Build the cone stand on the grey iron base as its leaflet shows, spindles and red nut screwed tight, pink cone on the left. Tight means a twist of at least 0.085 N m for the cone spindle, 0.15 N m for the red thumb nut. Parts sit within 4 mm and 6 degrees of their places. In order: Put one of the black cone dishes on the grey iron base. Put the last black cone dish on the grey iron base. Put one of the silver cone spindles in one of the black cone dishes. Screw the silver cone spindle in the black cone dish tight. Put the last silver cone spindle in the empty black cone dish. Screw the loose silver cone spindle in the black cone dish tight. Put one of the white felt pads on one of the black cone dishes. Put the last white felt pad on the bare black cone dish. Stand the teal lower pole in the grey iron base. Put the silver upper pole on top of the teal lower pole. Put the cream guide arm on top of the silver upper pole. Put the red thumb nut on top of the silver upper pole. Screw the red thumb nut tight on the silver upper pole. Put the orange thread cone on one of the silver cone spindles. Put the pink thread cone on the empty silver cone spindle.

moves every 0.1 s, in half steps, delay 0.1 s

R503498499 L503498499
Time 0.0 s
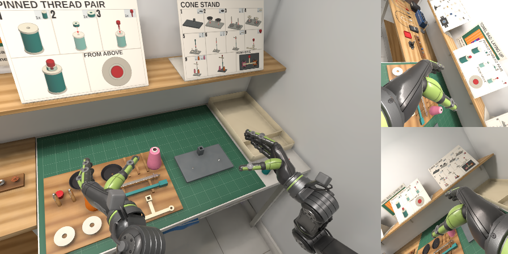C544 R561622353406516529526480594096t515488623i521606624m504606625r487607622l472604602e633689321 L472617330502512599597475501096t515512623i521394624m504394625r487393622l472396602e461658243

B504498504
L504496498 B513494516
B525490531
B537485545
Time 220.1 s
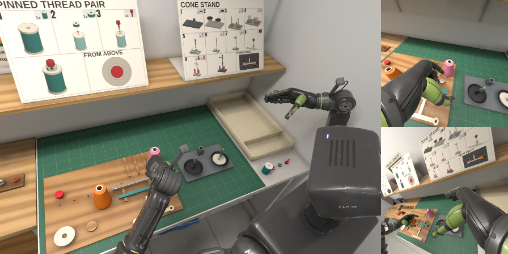C544 R603626413417542463459500591096t515488623i521606624m504606625r487607622l472604602e673679394 L504679372539580547582493443048t515497624i515410625m506457574r490460566l479461560e483687279

L421502437501484498500e495472401
L421504437503482499500
L423508438502482501500
L423508438502482501500
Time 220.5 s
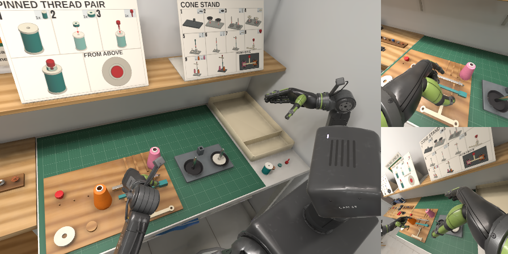C544 R603626413417542463459500591096t515488623i521606624m504606625r487607622l472604602e673679394 L486680359534578552589493454048t515497624i515410625m506457574r490460566l479461560e481681257

L421510437503482502500
L423512438503480502500
L423514438502480501500e540516452
L423516438502480501500e543526466
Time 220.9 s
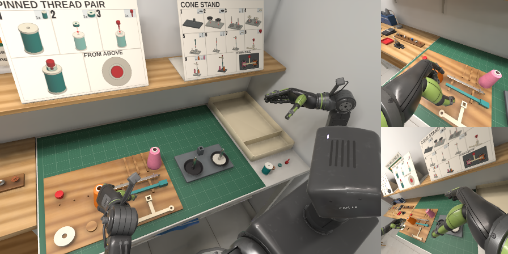C544 R603626413417542463459500591096t515488623i521606624m504606625r487607622l472604602e673679394 L469682345525577558594495467048t515497624i515410625m506457574r490460566l479461560e486677239

L425518440503480502500e541524469
L426520441503478502500
L425524442502478504500
L424526444502480504500
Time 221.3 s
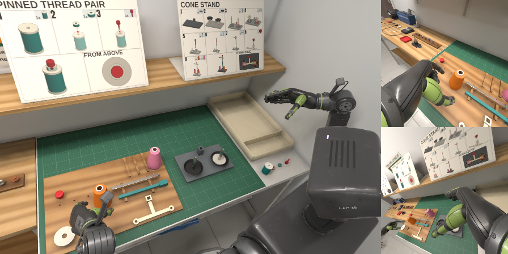C544 R603626413417542463459500591096t515488623i521606624m504606625r487607622l472604602e673679394 L451686332515576563598496481048t515497624i515410625m506457574r490460566l479461560e496682232

L426532445502480504500
L429538447501480503500
L437540457502482501500
L453536470502486501500
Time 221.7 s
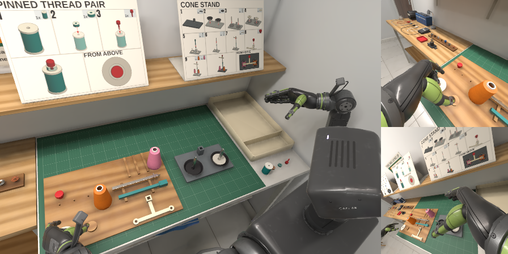C544 R603626413417542463459500591096t515488623i521606624m504606625r487607622l472604602e673679394 L436692321505575566600499494048t515497624i515410625m506457574r490460566l479461560e501686231

L470534483501490503500
L484530495501494503500
L494520501500496500500
L499508502
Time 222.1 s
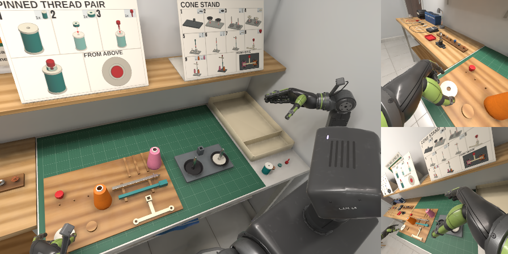C544 R603626413417542463459500591096t515488623i521606624m504606625r487607622l472604602e673679394 L426701315498574567600500504048t515497624i515410625m506457574r490460566l479461560e504689232

hold
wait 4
L501498503
hold
hold
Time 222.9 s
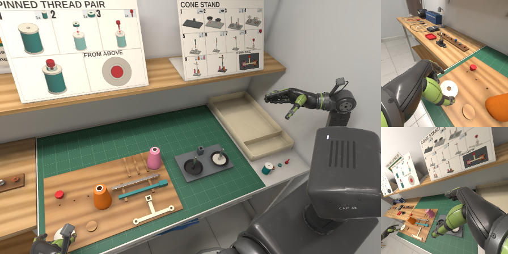C544 R603626413417542463459500591096t515488623i521606624m504606625r487607622l472604602e673679394 L426702316497574567600499505048t515497624i515410625m506457574r490460566l479461560e504690232

hold
L501510506t500508500i500492500e501500498
L501522510
L499532513502500501500
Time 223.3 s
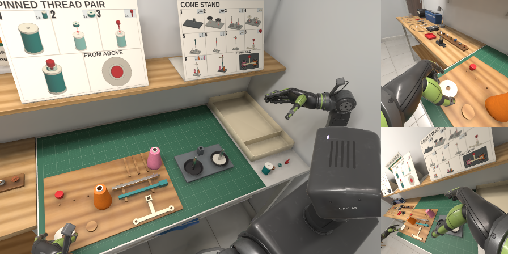C544 R603626413417542463459500591096t515488623i521606624m504606625r487607622l472604602e673679394 L426704317497575567600499505054t515501624i515405625m506457574r490460566l479461560e504690232

L500534514
L501532510
L500524507
L501516506
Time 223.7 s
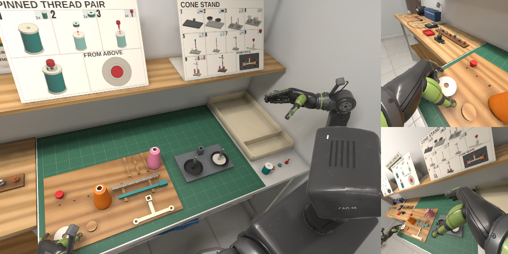C544 R603626413417542463459500591096t515488623i521606624m504606625r487607622l472604602e673679394 L426711319497574567600500505060t515505624i515402625m506457574r490460566l479461560e505692235

L501512503
hold
hold
L500498500
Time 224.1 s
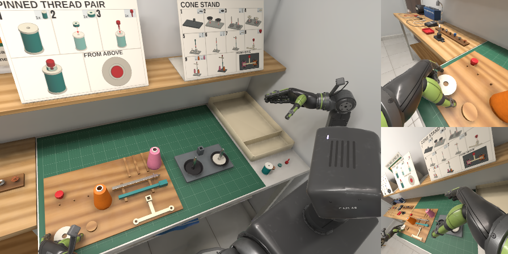C544 R603626413417542463459500591096t515488623i521606624m504606625r487607622l472604602e673679394 L426714320497574567600500505060t515505624i515402625m506457574r490460566l479461560e506694236

hold
L500498500499502502500
hold
L499500497
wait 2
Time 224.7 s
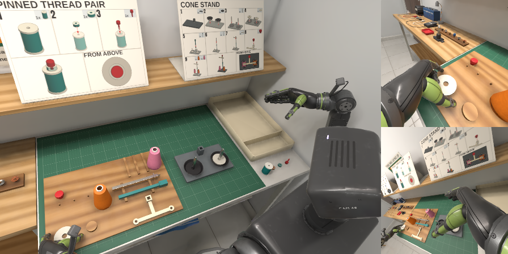C544 R603626413417542463459500591096t515488623i521606624m504606625r487607622l472604602e673679394 L426714319497574567600501504060t515505624i515402625m506457574r490460566l479461560e506693235

hold
L500498500t500488500i500513500
hold
Lt500488500i500512500
Lt500489500i500511500
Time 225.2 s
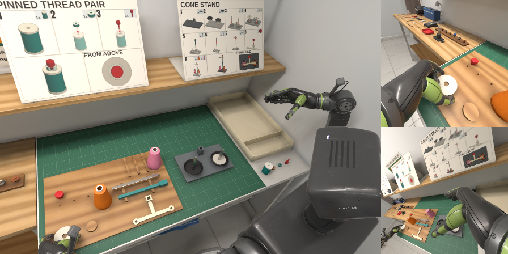C544 R603626413417542463459500591096t515488623i521606624m504606625r487607622l472604602e673679394 L426714319497574567600501504043t515494624i515414625m506457574r490460566l479461560e506693235

Lt500490500i500505500
Lt501500500i500501500
Lt501495500i501506500m500500499r500499499l500500499
Lt500490499i501513499m500500497r500500497l501500497
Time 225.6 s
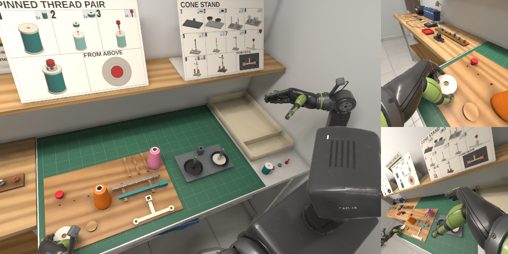C544 R603626413417542463459500591096t515488623i521606624m504606625r487607622l472604602e673679394 L426714319497574567600501504038t515490625i515417625m506457574r490460566l479461560e506693235

Lt500486499i501515499
Lm500500497r500500497
Lt500485498i501516498m500500497r500500497l501500497
Lm500500497
Lm500500497r500500497
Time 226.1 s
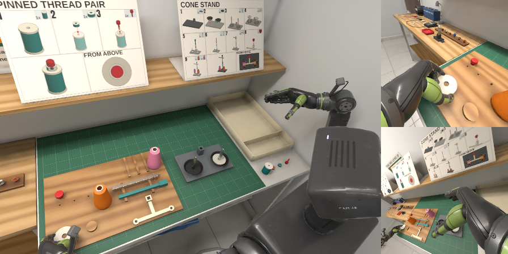C544 R603626413417542463459500591096t515488623i521606624m504606625r487607622l472604602e673679394 L426714319497574567600501504037t515490624i515419625m507457570r490460562l479461556e506693235

Lt501484499m500500497r500500497l500500498
hold
L500492500i502515498m500500497r500499498l500499498
L500482500
L506472502500502500500
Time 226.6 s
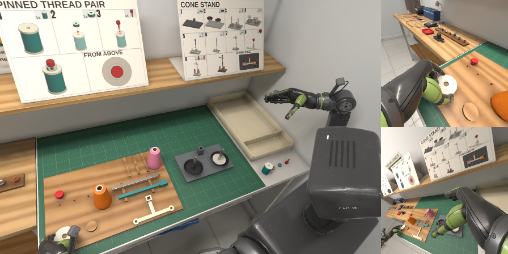C544 R603626413417542463459500591096t515488623i521606624m504606625r487607622l472604602e673679394 L426713319497574567600501504037t515490624i515419625m507457566r491460558l479460553e506693235

L514464504500504500500m500499498r499499499l500499499
L527460510500506500500
L542456520500510500500
L558456528500514500500m500499500r500499499l500499499
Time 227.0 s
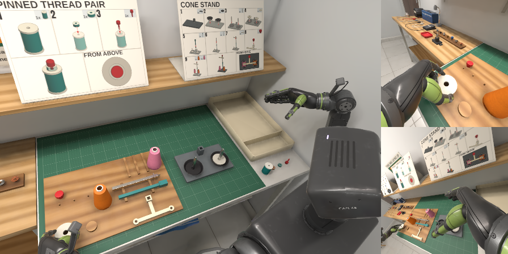C544 R603626413417542463459500591096t515488623i521606624m504606625r487607622l472604602e673679394 L429706320499574567600501501037t515490624i515419625m507456563r490459557l479459552e505691234

L570456536500516500500e497488491
L578458541500518500500e494490494
L581464545500520500500e492494502
L581468548501520498500e488498507
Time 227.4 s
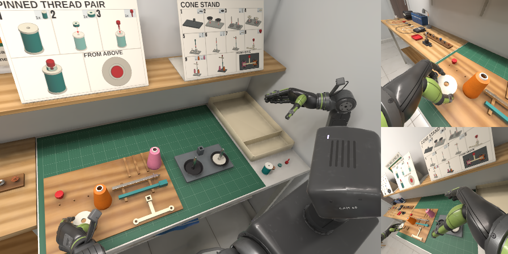C544 R603626413417542463459500591096t515488623i521606624m504606625r487607622l472604602e673679394 L444697328506574566599501490037t515490624i515419625m507455563r490458556l478458551e504689232

L580472549501518498500e484498511
L581476552500518500500
L581476552500518500500
L580478554500518500500t502484498r500499500
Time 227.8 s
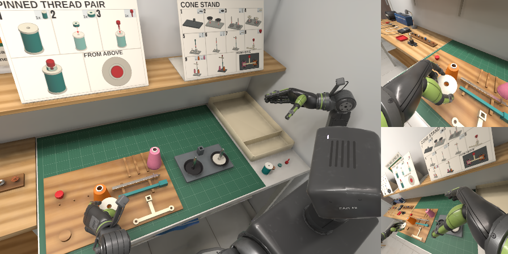C544 R603626413417542463459500591096t515488623i521606624m504606625r487607622l472604602e673679394 L463691339515574565597501476038t515490624i515419625m507455563r490458556l478458551e501689235

L580480556503518499500
L577482557503518499500
L577484557500518500500
L578486560500516500500
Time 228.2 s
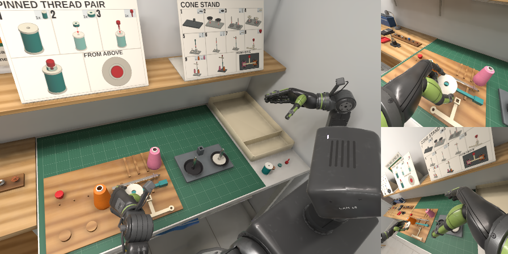C544 R603626413417542463459500591096t515488623i521606624m504606625r487607622l472604602e673679394 L481687351524574563593501463037t515490624i515419625m507455563r490457556l478458551e495691245

L577488562500516500500
L576488563501516498500
L576490563501516498500
L575492565500514500500
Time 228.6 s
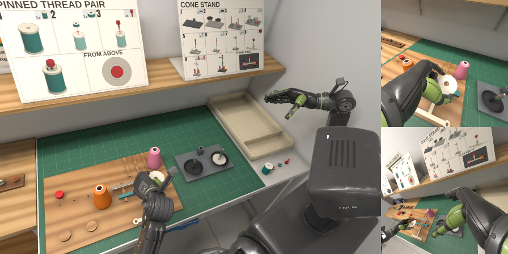C544 R603626413417542463459500591096t515488623i521606624m504606625r487607622l472604602e673679394 L498684365531574560588501452037t515490624i515419625m507455563r490457556l478458551e492696264

L572494565500514500500
L572494565502514501500
L572498565502514501500e522506583
L571500567501514498500e524502577
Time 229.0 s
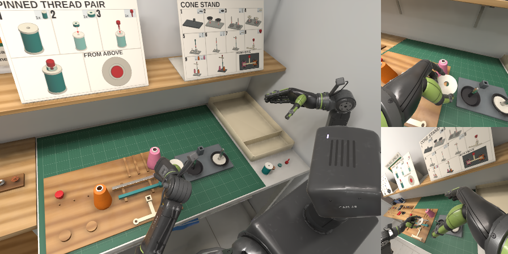C544 R603626413417542463459500591096t515488623i521606624m504606625r487607622l472604602e673679394 L515684380537574556582501443037t515490624i515419625m507455563r490457556l478458551e496700285

L569504566501514498500
L560510558500512500500
L546516544500510500500
L529518528503508499500
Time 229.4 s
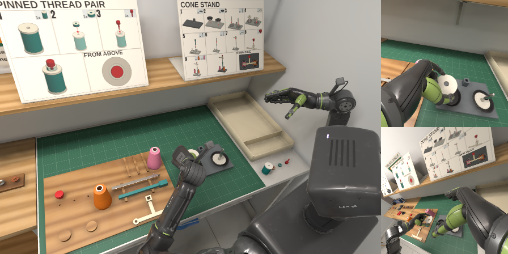C544 R603626414417542463459500591096t515488623i521606624m504606625r487607622l472604602e673679394 L531685394543574551576501435037t515490624i515419625m507455563r490457556l478458551e503700301

L517520514
L508516505
L502508501500500500500
hold
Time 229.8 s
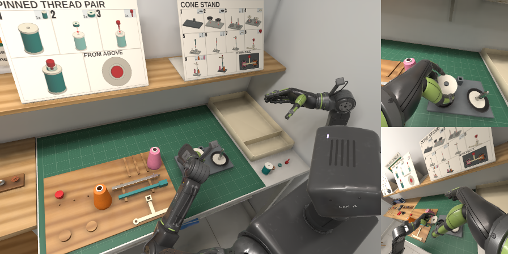C544 R603626413417542463459500591096t515488623i521606624m504606625r487607622l472604602e673679394 L535690399545574550574501432037t515490624i515419625m507455563r490457556l478458551e506701303

L499498497
hold
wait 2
L499496494
hold
